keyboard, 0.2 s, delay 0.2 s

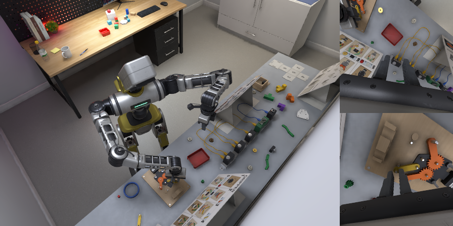R -21 1251 503, 1 100 0, -99 1 11, 13. L 142 956 677, 0 100 0, 46 0 89, 30. Base. Camera 1303, -4 78 63, 100 5 0

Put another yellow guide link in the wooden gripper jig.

R> a22 r14 s20 e9 z11
